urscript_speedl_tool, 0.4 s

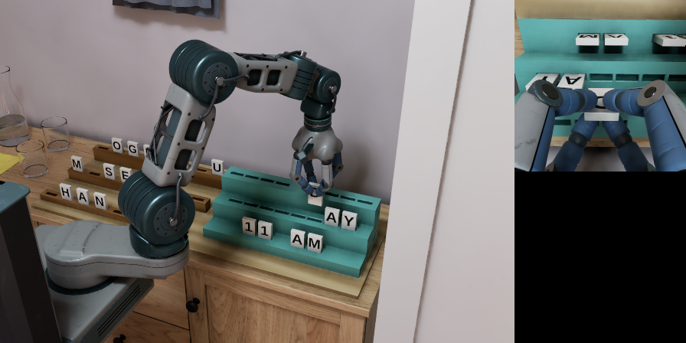R 128 736 1176, 3 100 5, -37 -4 93, 16, tips 0 -17 156, 17 0 156, 0 17 156, -17 0 157. Base. Camera 917, -1 51 86, 100 1 0

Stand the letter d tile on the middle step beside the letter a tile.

speedl(in_tool([0.004, -0.001, 0.086, 0.00, -0.01, 0.00]), a=5)
rq_move(253)
set_thumb([0.000, 0.000, 0.000])
set_index([0.002, -0.003, 0.002])
set_middle([0.000, 0.000, 0.000])
set_ring([0.000, -0.003, 0.002])
set_base([0.000, 0.000, 0.000])
